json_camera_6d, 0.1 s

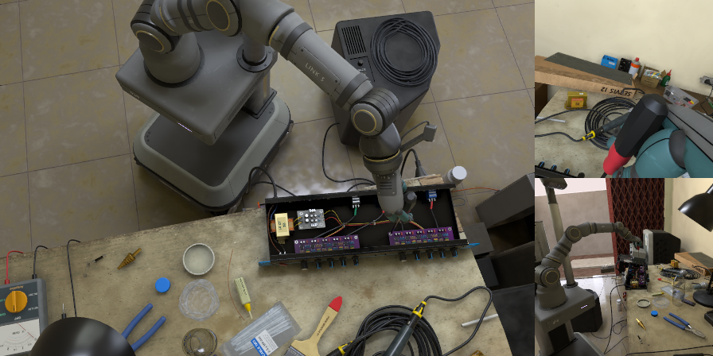R 251 58 918, 45 35 82, -17 94 -30, 3, tips 1 28 104, 25 51 105, 5 37 58. Camera 1806, 0 -30 -95
{"arm": {"position": [0.251, 0.058, 0.918], "rotation": [0.878, 0.002, -0.478, -0.168, 0.938, -0.303], "gripper": 0.003, "thumb": [0.001, 0.028, 0.104], "index": [0.025, 0.051, 0.105], "middle": [0.005, 0.037, 0.058]}}

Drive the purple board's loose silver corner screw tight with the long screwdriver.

{"arm": {"position": [0.251, 0.058, 0.918], "rotation": [0.878, 0.002, -0.478, -0.168, 0.938, -0.303], "gripper": 0.000, "thumb": [0.007, 0.036, 0.103], "index": [0.020, 0.043, 0.103], "middle": [0.005, 0.037, 0.058]}}
